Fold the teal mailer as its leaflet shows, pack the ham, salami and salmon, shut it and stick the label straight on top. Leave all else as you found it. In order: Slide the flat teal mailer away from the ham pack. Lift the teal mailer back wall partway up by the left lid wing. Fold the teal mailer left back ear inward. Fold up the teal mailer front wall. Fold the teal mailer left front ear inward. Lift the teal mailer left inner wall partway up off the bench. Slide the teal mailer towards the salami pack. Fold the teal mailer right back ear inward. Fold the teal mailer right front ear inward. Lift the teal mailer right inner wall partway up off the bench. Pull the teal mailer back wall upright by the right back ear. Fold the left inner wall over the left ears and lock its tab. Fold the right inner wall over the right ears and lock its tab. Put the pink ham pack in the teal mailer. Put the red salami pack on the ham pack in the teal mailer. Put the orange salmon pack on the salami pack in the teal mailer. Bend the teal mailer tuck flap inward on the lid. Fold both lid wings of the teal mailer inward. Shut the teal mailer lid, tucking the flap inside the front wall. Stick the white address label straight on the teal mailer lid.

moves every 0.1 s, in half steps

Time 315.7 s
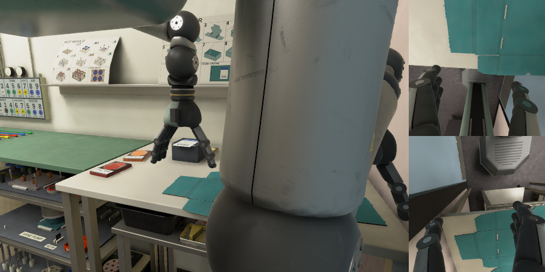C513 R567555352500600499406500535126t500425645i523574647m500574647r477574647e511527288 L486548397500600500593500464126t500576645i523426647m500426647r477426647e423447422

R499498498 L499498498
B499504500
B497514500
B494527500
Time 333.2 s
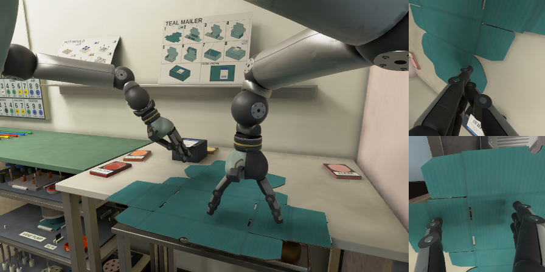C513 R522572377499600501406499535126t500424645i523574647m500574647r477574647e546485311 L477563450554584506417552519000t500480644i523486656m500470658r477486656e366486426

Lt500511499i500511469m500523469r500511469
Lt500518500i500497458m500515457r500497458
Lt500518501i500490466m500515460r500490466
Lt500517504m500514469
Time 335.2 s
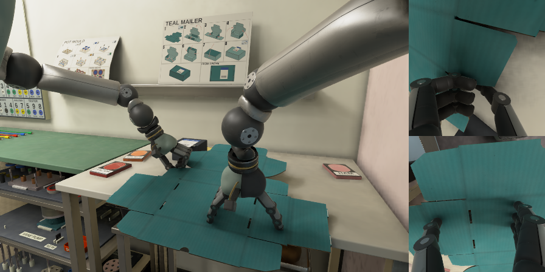C513 R522576376510595528406499535126t500423644i523575646m500574646r477574647e548480294 L479576448554584505417552520000t500500645i523489608m500489609r477489608e373493422

Rt500503502i500499501 L538500486
R497506502492500502500 L539498484
R498504504483500506500i500498501 L539498484i500499501
R498504504476498507500t500504502 L524498490
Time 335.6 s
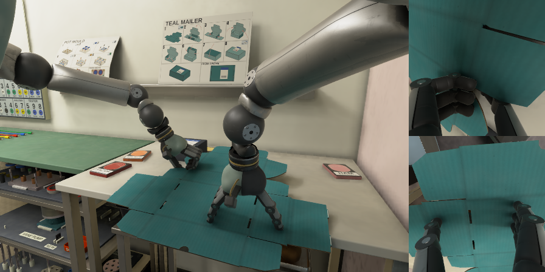C513 R522576376508597522406499535126t500423644i523574647m500574646r477574647e548481298 L489576445554584505417552520000t500501645i523489608m500489608r477489608e381493419

R499504505473498509500
R499502505473498509500
R499502505475498508500e493510562
R498492504483500506500t500505502 L500498496t500498500
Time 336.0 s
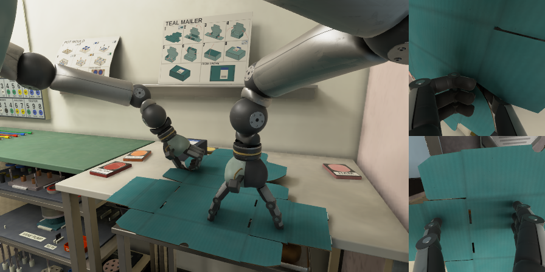C513 R522576377500600504406499535126t500423644i523574647m500574647r477575646e547484309 L490576444554584505417552520000t500501645i523489608m500489608r477489608e382493419

R497480502e502484527
R490480527503500498500i500500499e503472533
R481486558513500495500t500499500e497482549
R476492577516502492500t500497499i500501500e491498552 Lt500499499
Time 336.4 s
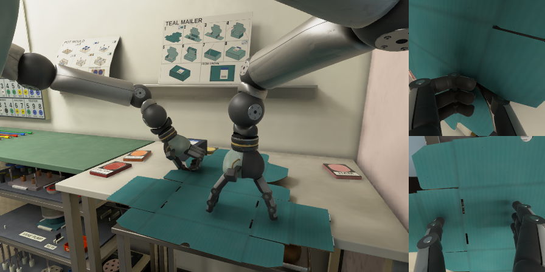C513 R521573384501600505406499535126t500427646i523573647m500574647r477574647e547480317 L491576444554584505417552520000t500500645i523488608m500489608r477489608e382493419

R476496577516502492500i500501500
R484506551511502496500
R493520520
R497530499
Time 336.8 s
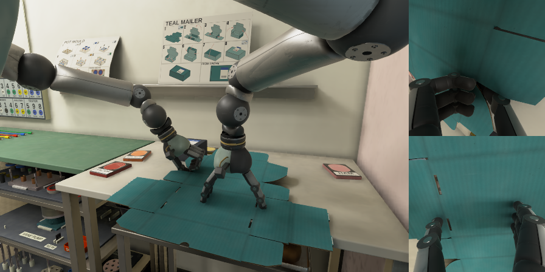C513 R518575396504599513407500536126t500424645i523574646m500574647r477574647e545482323 L491577444554584505417552520000t500499645i523488608m500489608r477489608e382493419

R498534497
R497532495 Lt500499500
hold
Rt500501500
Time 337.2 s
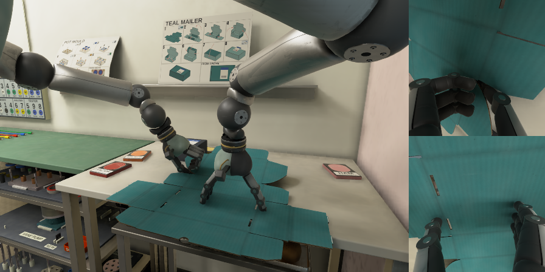C513 R518576396503599514407498536126t500423645i523575646m500574647r477574647e545483323 L490576444554584505417552520000t500501646i523488608m500489608r477489608e383493419

Ri500498501 Lt500498499
L500498500
R499530494t500502501i500498502 L500494500503500498500t500497499
R499526494 L501480495515508493500
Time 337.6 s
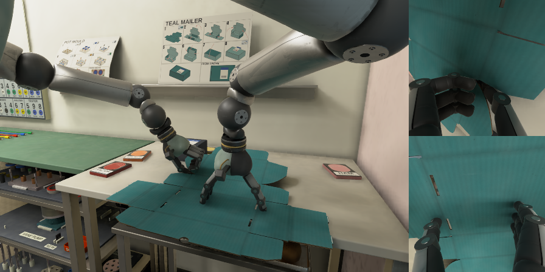C513 R518576396503599513407498536126t500423644i523575646m500574647r477574647e545483324 L490576444554584505417552520000t500501646i523488608m500489608r477489608e382493419

R499524494t500503502 L504464488525516487500t500497498
L502462485525516487500t500496498e456490517
Ri500497501 L499468482523512491500
Rt500503501 L496470481523512491500t500494497
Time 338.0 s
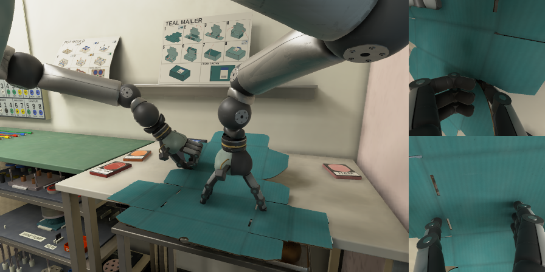C513 R518576396503599513407498536126t500423645i523575647m500574647r477574647e545483323 L490570442562577514425553538000t500503646i523488608m500489608r477489608e373492422

L496472481523512491500
Rt500504501 L495476480521510492500t500493497
Rt500504502 L497478479522508494500t500493497
L497480479520506495500
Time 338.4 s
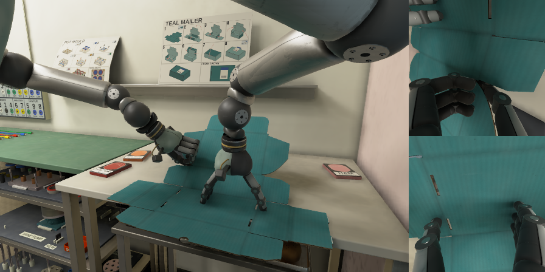C513 R518576396503599513407498536126t500423644i523575646m500574647r477574647e545483323 L489565438567570522431550552000t500502646i523488608m500489608r477489608e366492424

Ri500496502 L496480477522506494500t500493497
Rt500505502 L493478469532504490500t500492497
L491476461539502488500e481504500
L489478455539502488500e491502501
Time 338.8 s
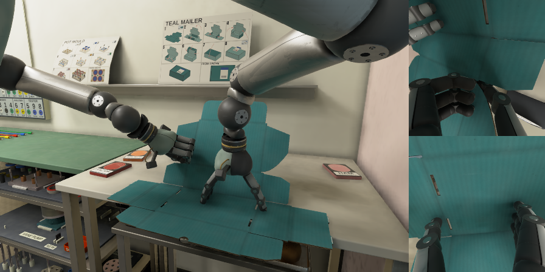C513 R518576396503599513407498537126t500423645i523575646m500574647r477574647e545482323 L487562434572562533435543562000t500501645i523488608m500489608r477489608e361493424

Rt500505502 L491482454539502488500t500493496e503504498
Ri500495502 L491488454538502489500e519506496
Rt500506502 L492492456536500490500t500492496e535506493
L491496458536500490500e548514487
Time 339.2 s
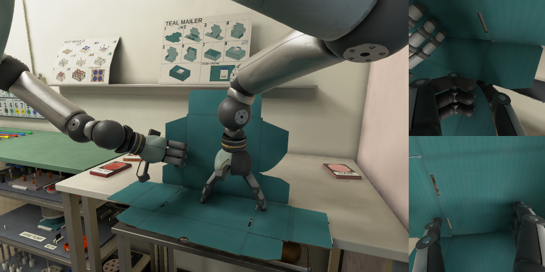C513 R518576396503599513407498537126t500423644i523575646m500574647r477574647e545483323 L483559425577542549438528574000t500500645i523488608m500489608r477489608e363494423

L493498462532500490500e546526479
L498498473520500495500e529524483
R497524495t500507503i500494502 L503498486506500499500e508512493
L514496508484502505500e474498507
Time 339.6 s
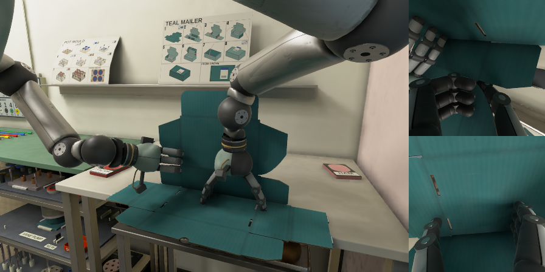C513 R518576396503599513407498536126t500423644i523575646m500574647r477574647e545483323 L481559421578530554439519577000t500500645i523488608m500489608r477489608e368498420

L521492527467502511500e450488514
L523496538459502513500e453486512
Rt500508504i500493503 L524500539456500512500e472490508
L523506542453500514500t500493497
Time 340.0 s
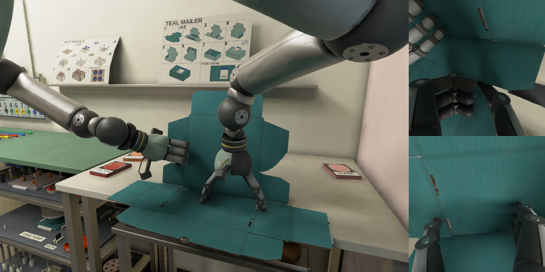C513 R518576396503599513407498536126t500423644i523575646m500574647r477574647e545483323 L485559428576547545438533571000t500499645i523488608m500489608r477489608e359496423

L522516548449500516500
L517524548448496518500t500494498
Rt500508503 L509528546449492516500
Ri500493503 L491530543455488515500t500497499
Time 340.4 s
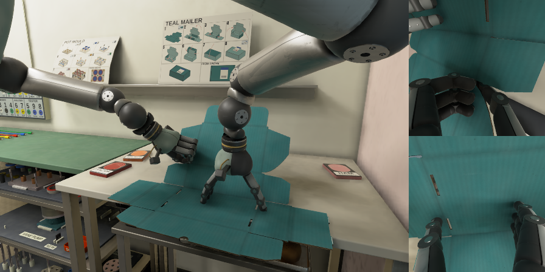C513 R518576396503599513407498537126t500424645i523575646m500574647r477574647e545483323 L488564437569568525432549555000t500496643i523488608m500489608r477489608e364495423

Rt500509503 L468530545463486513500
Ri500492503 L451530543471486513500t500502501e503490505
Ri500491504 L444530543472486512500t500505502e499490505
L450524525473496509500t500506502
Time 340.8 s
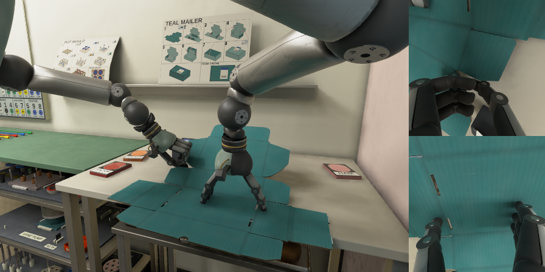C513 R518576396504599513407498537126t500424645i523576646m500574647r477574647e545483323 L479572447560580511422554532000t500495643i523488608m500489608r477489608e365494423

L463518497471512501500
Ri500490503 L473512479467524496500
L475512473466528495500
L482508478474522495500
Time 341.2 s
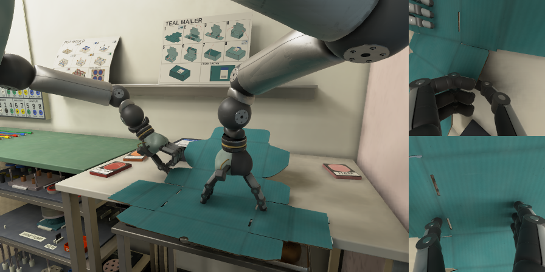C513 R518576396504599513407498537126t500424645i523575646m500574647r477574647e545483323 L473575444560578483427562529000t500500645i523488608m500489608r477489608e366493423

Ri500490504
hold
Rt500510504
Ri500489504
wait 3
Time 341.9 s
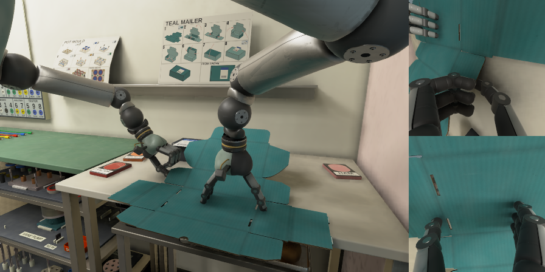C513 R518576396503599513407498537126t500423645i523575646m500574647r477574647e545483323 L472575442560577477429564529000t500500645i523488608m500489608r477489608e367493423

Rt500511504i500488504 L501500502
hold
hold
hold
Ri500488505 L507500496495502491500
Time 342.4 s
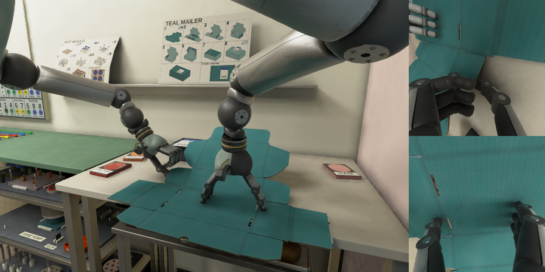C513 R518576396503599513407498537126t500424645i523575646m500574647r477574647e545483323 L472575443560577477429564529000t500500645i523488608m500489608r477489608e368493423

Ri500487505 L513498490492502484500
L502484480495502487500
Rt500511504 L490464471
Rt500512504 L488456465
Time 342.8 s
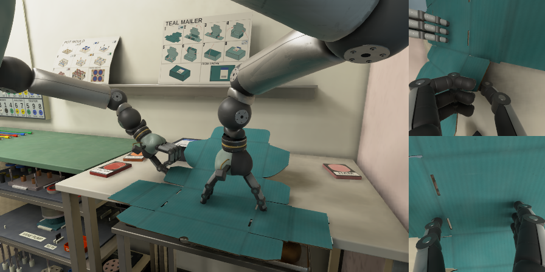C513 R518576396503599513407498537126t500424645i523575646m500574647r477574647e545483323 L473572438565571473435571527000t500500645i523488608m500489608r477489608e363495423

L497456460
Ri500486504 L510460462t500499500
L522466466
L534476470
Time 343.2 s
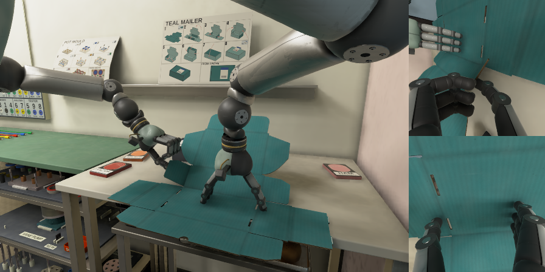C513 R518576396503599513407498537126t500424644i523575646m500574647r477574647e545483323 L474563431565571473435571527000t500502646i523488608m500489608r477489608e358495424

L544482476500500500500t500497499
Ri500485505 L550490482t500496498
L552498490
Rt500513505 L548506495t500496498
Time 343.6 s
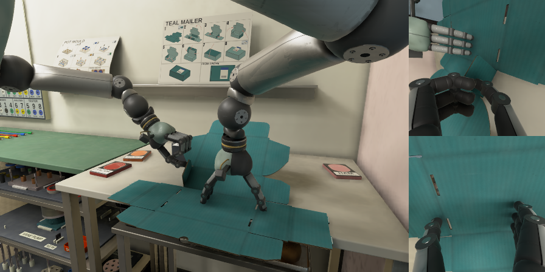C513 R518576396503599513407498537126t500424644i523575646m500574647r477574647e545483323 L483561427565571473435571527000t500501646i523488608m500489608r477489608e367494423

L540510497
L526512501
Ri500484506 L517510501
Lt500499500
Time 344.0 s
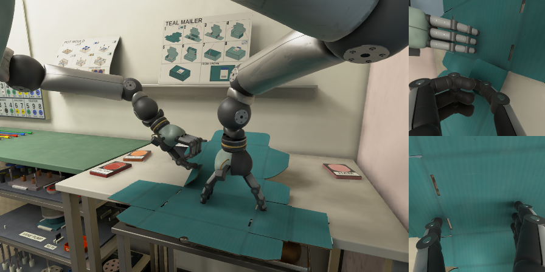C513 R518576396504599513407498537126t500424645i523575646m500574647r477574647e545483324 L491563426565571473435571527000t500498644i523488608m500489608r477489608e375494421

L496498500t500501500
L469480511e469486514
Ri500483505 L442462521t500502501
L417460522
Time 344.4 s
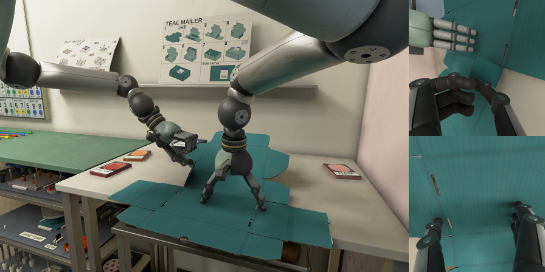C513 R518576396504599513407498537126t500424645i523575646m500574647r477574647e545483324 L485559428565571473434571527000t500498644i523488608m500489608r477489608e368492423

Rt500513504 L406470514500498500500
R496524493i500483505 L410482494500490504500
L421490470500482507500
Rt500514505i500483505 L453502437499478510500
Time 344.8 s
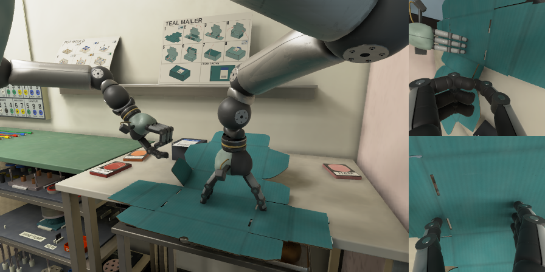C513 R518576396503599513407498537126t500424645i523575646m500574647r477574647e545483323 L468555429565572477432569524000t500499645i523488608m500489608r477489608e347493424

L481514411499476510500
Ri500483505 L497520397500474512500e492528486
L497520397502474511500e507524489
L497520397501476509500
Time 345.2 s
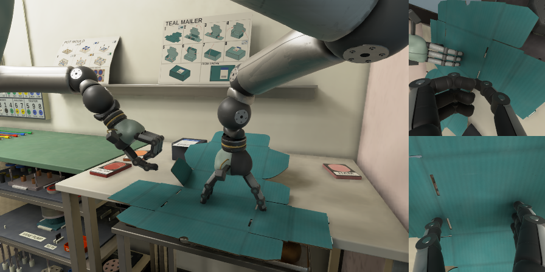C513 R518576396503599513407498537126t500424645i523575646m500574647r477574647e545483324 L463558407562578491423563508000t500499645i523488608m500489608r477489608e344498421

L495520398499476510500
Ri500482506 L495520398500476512500
Rt500514505 L498520399502476511500
L499522401501476509500
